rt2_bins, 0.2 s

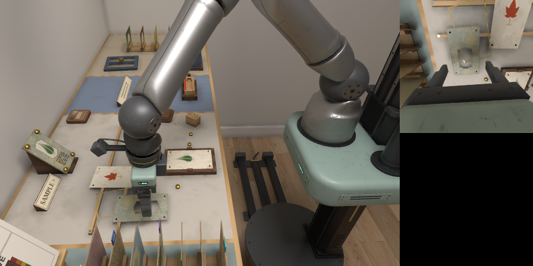R 544 219 55, 5 -3 -100, 6 -100 3, 86. Base. Camera 445 642 574, -4 -78 -63, -100 4 1

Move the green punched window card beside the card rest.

0 118 129 127 128 128 124 55 128 128 128
